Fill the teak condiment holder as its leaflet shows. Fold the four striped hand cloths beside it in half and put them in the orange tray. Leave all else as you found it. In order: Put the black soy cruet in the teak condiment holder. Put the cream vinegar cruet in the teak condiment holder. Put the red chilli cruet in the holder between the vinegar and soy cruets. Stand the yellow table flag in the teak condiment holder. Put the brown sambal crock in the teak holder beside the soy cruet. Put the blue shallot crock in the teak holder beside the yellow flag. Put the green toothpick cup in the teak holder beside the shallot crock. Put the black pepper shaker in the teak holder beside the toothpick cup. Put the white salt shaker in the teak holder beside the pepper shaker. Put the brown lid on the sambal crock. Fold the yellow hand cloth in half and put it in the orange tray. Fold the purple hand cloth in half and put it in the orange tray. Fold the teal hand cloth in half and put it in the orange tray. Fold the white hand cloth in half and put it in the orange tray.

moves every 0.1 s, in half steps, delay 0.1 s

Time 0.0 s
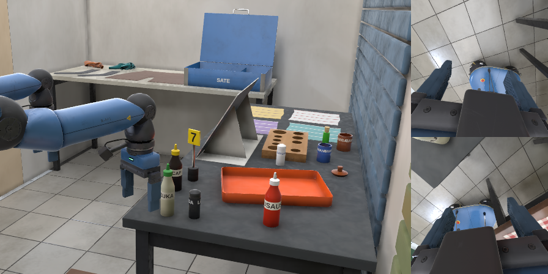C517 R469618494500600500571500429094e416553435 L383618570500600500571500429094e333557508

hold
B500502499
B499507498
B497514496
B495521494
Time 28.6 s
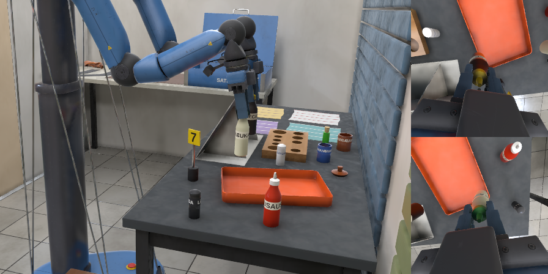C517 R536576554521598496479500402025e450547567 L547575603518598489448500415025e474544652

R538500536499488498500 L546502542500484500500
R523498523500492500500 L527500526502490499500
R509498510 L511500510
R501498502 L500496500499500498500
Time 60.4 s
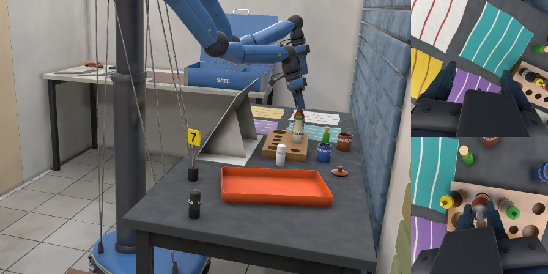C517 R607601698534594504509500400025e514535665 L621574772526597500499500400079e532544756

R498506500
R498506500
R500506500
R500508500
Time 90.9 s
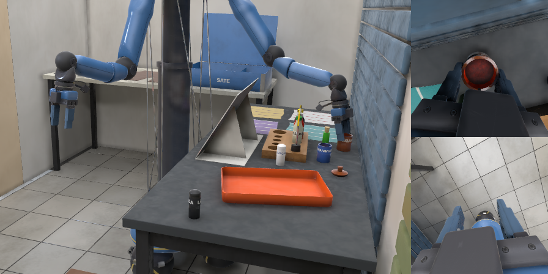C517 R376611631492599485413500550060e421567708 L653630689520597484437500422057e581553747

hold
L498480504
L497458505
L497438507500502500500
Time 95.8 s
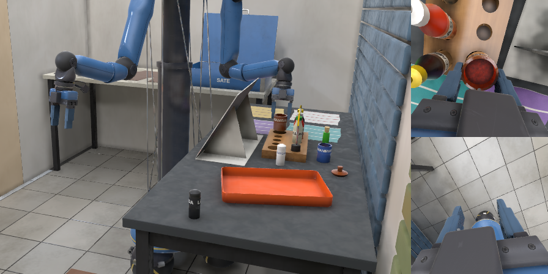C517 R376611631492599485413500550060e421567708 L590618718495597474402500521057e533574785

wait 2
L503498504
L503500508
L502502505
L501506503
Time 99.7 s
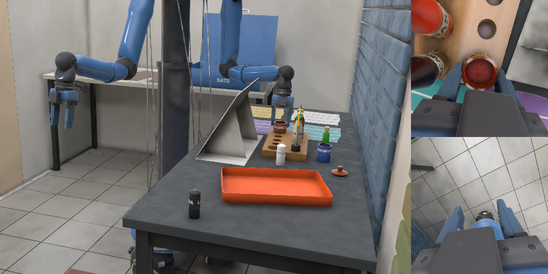C517 R376611631492599485413500550060e421567708 L590627719494597475402499521057e533574785

L500498500
hold
hold
hold
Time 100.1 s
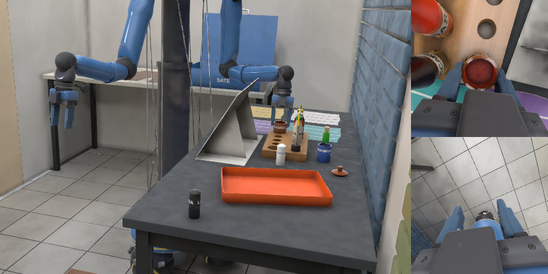C517 R376611631492599485413500550060e421567708 L590627718494597475402500521057e533574785

hold
hold
L500500500500500500510
L500500500
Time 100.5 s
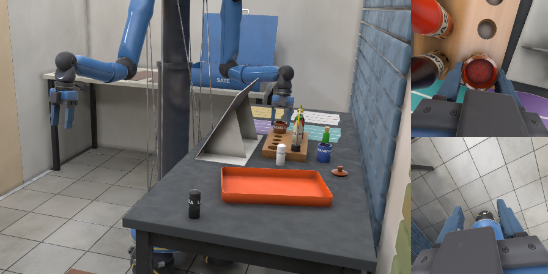C517 R376611631492599485413500550060e421567708 L590627718494597475402499521057e533574785

hold
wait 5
L499500502
hold
hold
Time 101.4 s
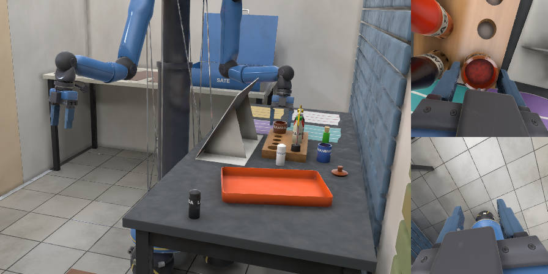C517 R376611631492599485413500550060e421567708 L590627719494597475402499521067e533574785

L501478503
L501454503
L499432502
L502418501
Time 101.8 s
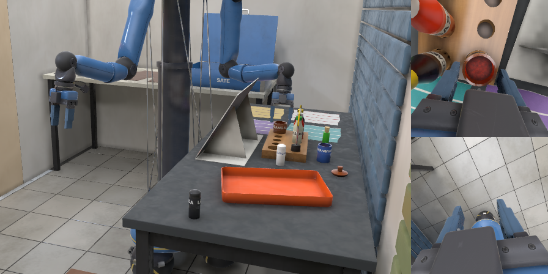C517 R376611631492599485413500550060e421567708 L590622719494597475402500520067e533574785

L507412499499500493500
L513414495498498486500
L524424487496500485500
L537438478498500486500
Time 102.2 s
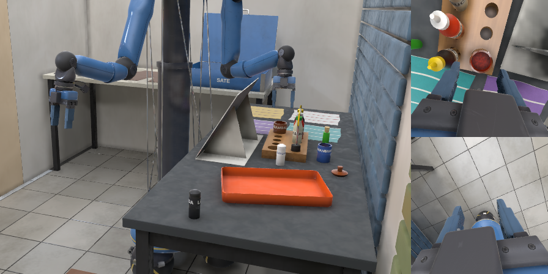C517 R376611631492599485413500550060e421567708 L591603719500597474402505520067e535574783

L554460470502498490500
L567478461505498494500
L574490455506500496500
L577494454506500496500
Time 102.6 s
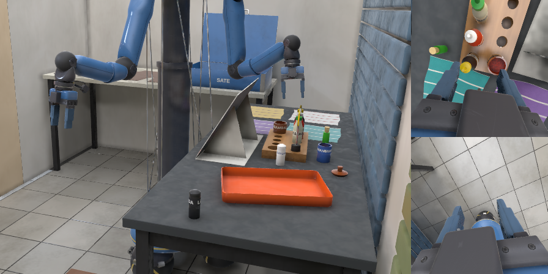C517 R376611631492599485413500550060e421567708 L603593712508596475403513519067e545573774

L575494454507498494500
L571494452507498494500
L557494445508498497500
L541496437507498499503
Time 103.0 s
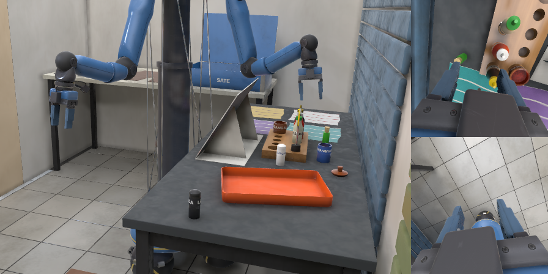C517 R376611631492599485413500550060e421567708 L619592701511597480403515519067e559568762

L522498426508500502500
L507500419509500504504
L498500415508500506500
L495500413508500506500
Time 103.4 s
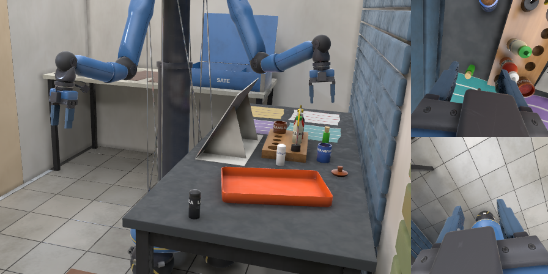C517 R376611631492599485413500550060e421567708 L625592686509599487403512520071e568560748

L495500413510500507500
L494500415510500507504
L495500418508498506500
L496500420508498506500
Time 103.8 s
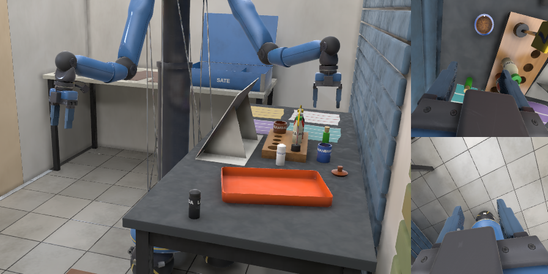C517 R376611631492599485413500550060e421567708 L624592666504600495402505520075e574547732

L496500438505500504500
L496500461503500504500
L498500481
hold
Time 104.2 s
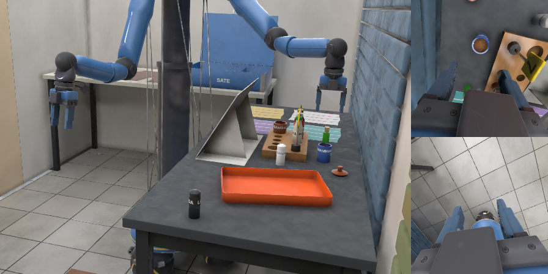C517 R376611631492599485413500550060e421567708 L623592652500600501402500520075e579530718

hold
hold
hold
R500506500 L500506500
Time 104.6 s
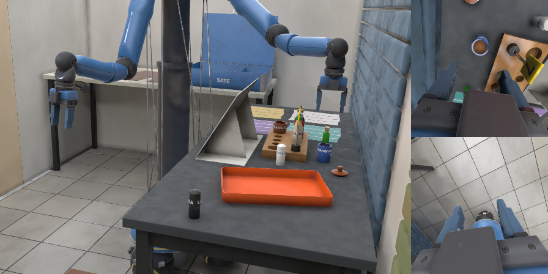C517 R376611631492599485413500550060e421567708 L623592652500600500402500520075e579529718

R500518500e500518500 L500518500e500518500
R500532500e500536500 L500532500e500536500
R500542500e500544500 L500544500e500544500
R500550500e500542500 L500550500e501540498
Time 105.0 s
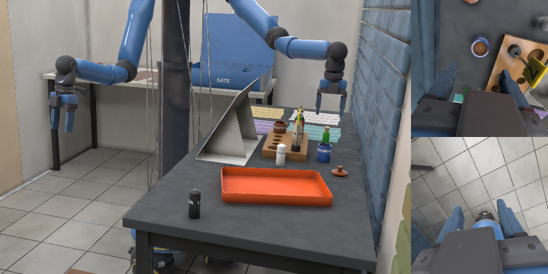C517 R376616631492599485413500550060e421571708 L623597652500600500402500520075e579533718

R500548500e502540501 L500546500e500538500
R500542500e500540500 L500540500e500538500
R500538500e500540500 L500538500e500540500
R499536502e500540500 L499538502e500542500
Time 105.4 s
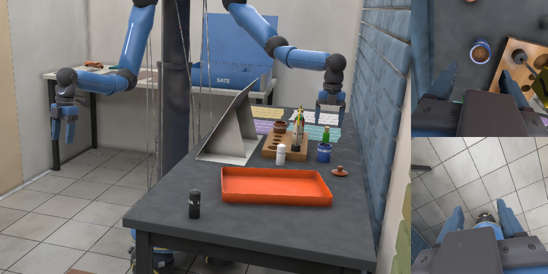C517 R376626631492599485413500550060e421580708 L623607651500600500402500520075e579541718

R500536500e500540500 L500538500e500540500
R500538500e500540500 L500538500e500540500
R500540500e500540500 L500538500e500540500
R500538500e500540500 L500538500e500540500
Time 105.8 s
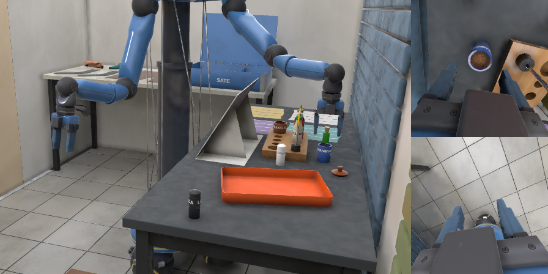C517 R376635631492599485413500550060e421589708 L623616651500600500402500520075e579550718

R500528500e498540499 L500530500e500542500
R500514500e499526497 L500514500e499530502
hold
hold
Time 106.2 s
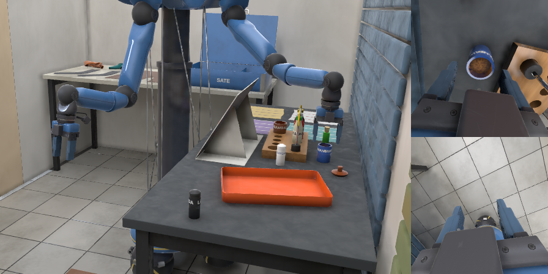C517 R376641631492599485413500550060e421597708 L623622651500600500402500520075e579559718

R499500502 L499500502
hold
hold
L500504500
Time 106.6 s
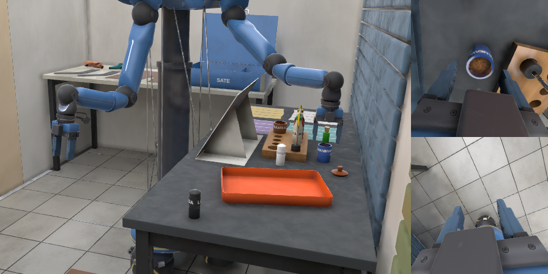C517 R376641631492599485413500550060e421597707 L623622651500600500402500520075e579559718

L498512499500502500496
L496518498
L496524498500500500493
L499528497
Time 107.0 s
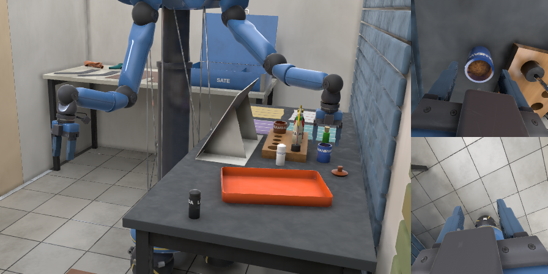C517 R376641631492599485413500550060e421597708 L623625651500600500402500520068e579558717

L498530499
L500524500
L500516500
L500508500
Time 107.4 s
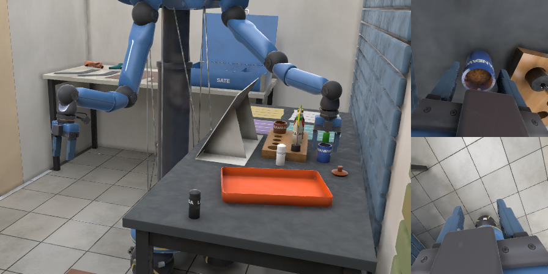C517 R376641631492599485413500550060e421597708 L623631651500600500402500520068e579556716

hold
hold
L500498500500502500494
hold
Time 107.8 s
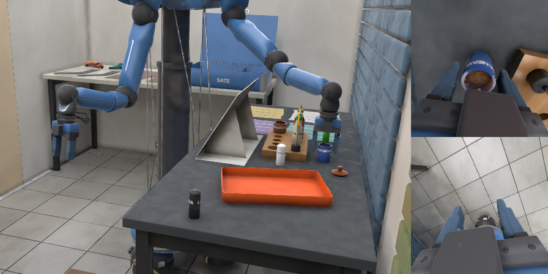C517 R376641631492599485413500550060e421597708 L623632651500600500402500520068e580555716

hold
hold
hold
L499500502500500500494
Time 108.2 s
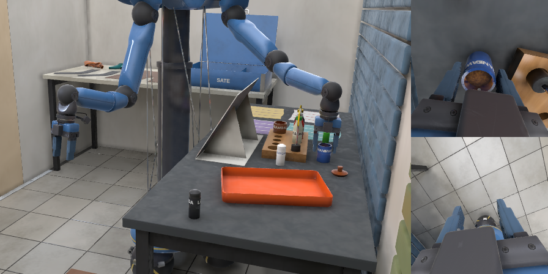C517 R376641631492599485413500550060e421597708 L623632651500600500402500521062e580555716

hold
L500500500500500500494
hold
L500500500500500500494
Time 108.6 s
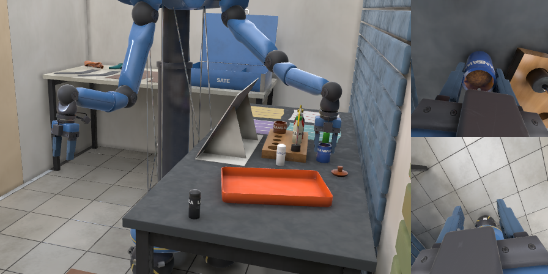C517 R376641631492599485413500550060e421597708 L623632651500600500402500521052e580555716

hold
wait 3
L500498500
R500494500e500494500 L500492500e499498502
R500482500e500482500 L500482500e499486502
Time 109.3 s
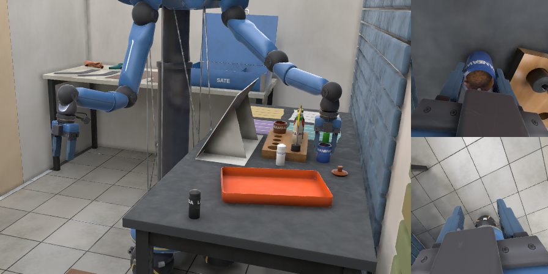C517 R376641631492599485413500550060e421597708 L623632651500600500402500521052e580555716

R499470502e500470500 L500470500e500472500
R499462502e500464500 L499460502e499466502
R499454502e500460500 L499450502e498470504
R500450500e499460497 L499448502e498470504
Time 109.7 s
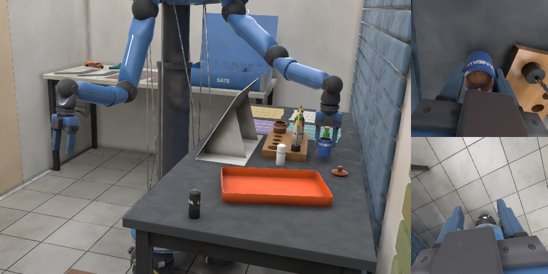C517 R376634631492599485413500550060e421592707 L623624651500600500402500521052e580550716

R500456500e500460500 L500456500e499464502
R500464500e500460500 L500462500e500460500
R500464500e500460500 L500462500e500460500
R499460502e500460500 L500460500e500462500
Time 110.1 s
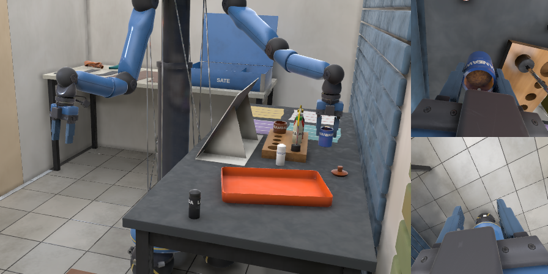C517 R376624631492599485413500550060e421583707 L623615651500600500402500521052e579542716

R499460502e500462500 L500460500e500462500
R499464502e500462500 L500462500e500462500
R500462500e500462500 L499460502e499464502
R500462500e500460500 L499460502e500462500
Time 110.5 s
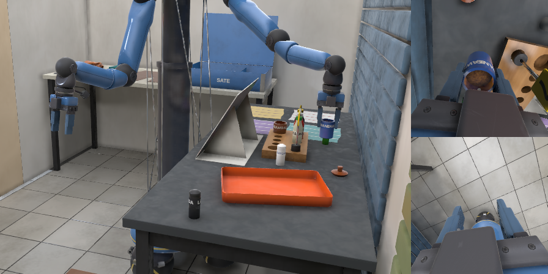C517 R376616631492599485413500550060e421574707 L623606651500600500402500521052e579533716

R500462500e500460500 L500460500e500460500
R500462500e500462500 L500460500e500462500
R500460500e500462500 L500460500e500462500
R499462502e500462500 L500462500e500462500
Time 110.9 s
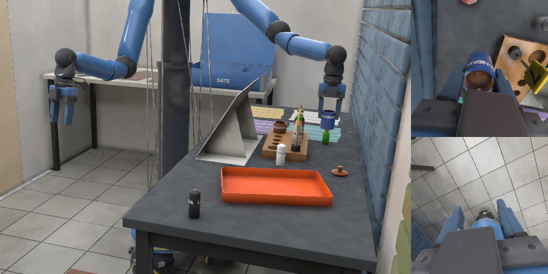C517 R376607631492599485413500550060e421566707 L623598651500600500402500521052e579525716

R499462502e502462501 L500462500e500462500
R500462500e500462500 L499460502e499464502
R500462500e500462500 L499460502e499464502
R499466502e502462501 L500464500e500460500
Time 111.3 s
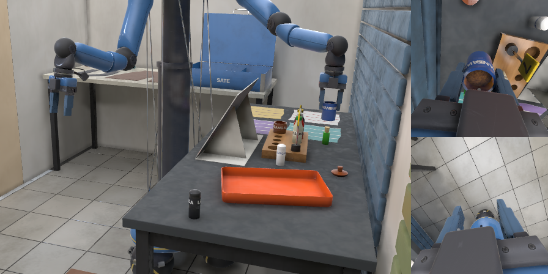C517 R376598631492599485413500550060e421557707 L623589651500600500402500521052e579517716

R499474502e501462503 L500472500e502454496
R500484500e501474503 L500484500e502466496
Re502490501 L500494500e500488500
hold
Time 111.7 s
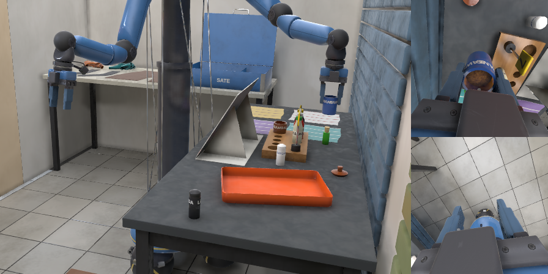C517 R376594631492599485413500550060e421550707 L622585651500600500402500521052e580508716

hold
hold
R499498502 L489490504500492500500
L477482507500482500500
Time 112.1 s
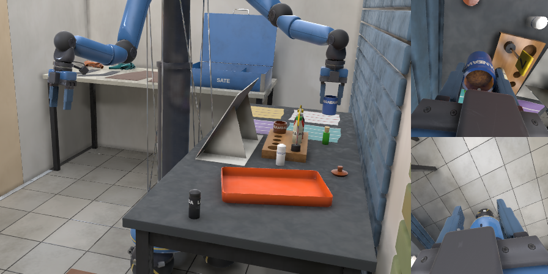C517 R376594631492599485413500550060e421550708 L622584651500600500402500520052e580508716

L464476510500474500500
L457472511500470500500
L452476513500468500500
L449484514500468500500
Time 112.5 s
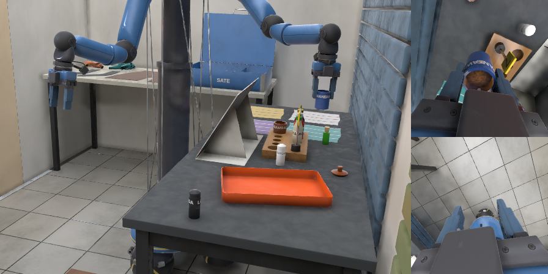C517 R376594631492599485413500550060e421550708 L614579653500600500400500500052e574519721

L447492513500468500500
L448496511502466501500
L448498511501466503500
L448498511499468502500
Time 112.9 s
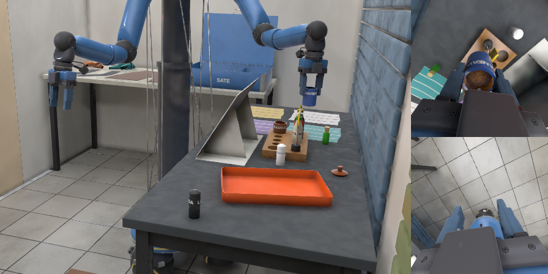C517 R376594631492599485413500550060e421550708 L603578655500600500403500474052e566528725

L446500512500468500500
L446500512500466500500
L448502511500468500500
L454506509500468500500
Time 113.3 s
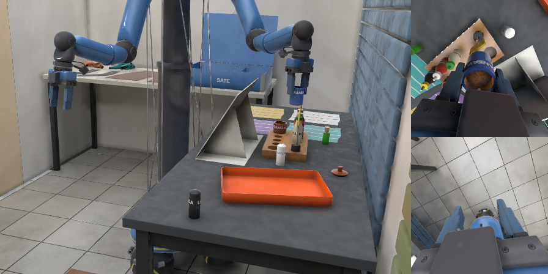C517 R376594631492599485413500550060e421550708 L591578658500600500413500450052e560535729

L457514506500466500500
L462520506500466500500
L466526506499468502500
L471530504499468502500
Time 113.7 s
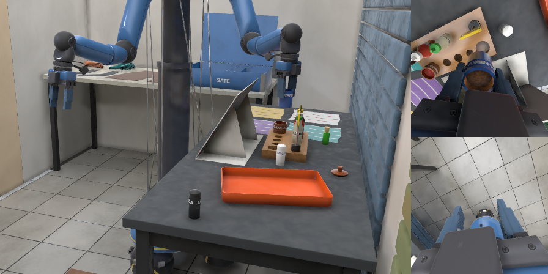C517 R376594631492599485413500550060e421550708 L582582659500600500429500430052e554539733

L476536504500468500500
L480542504500470500500
L488550503500474500500
L493556501500478500500
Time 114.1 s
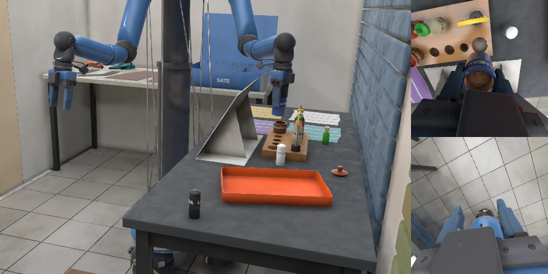C517 R376594631492599485413500550060e421550708 L577591660500600500447500415052e551541735

L496560500500480500500
L497560501500480500500
L497560501500480500500
L497558501498480499500
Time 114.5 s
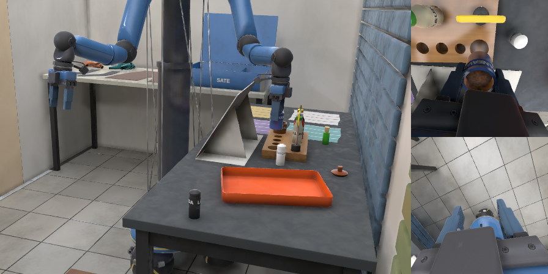C517 R376594631492599485413500550060e421550708 L576605660500600500462500408052e551542736

L500542500498484499500
L500526500500490500500
L500510500
hold
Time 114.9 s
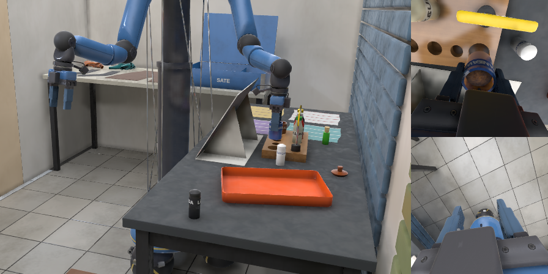C517 R376594631492599485413500550060e421550708 L576614660500600500472500404052e551541735

hold
L502508501
L502518501
L504526502
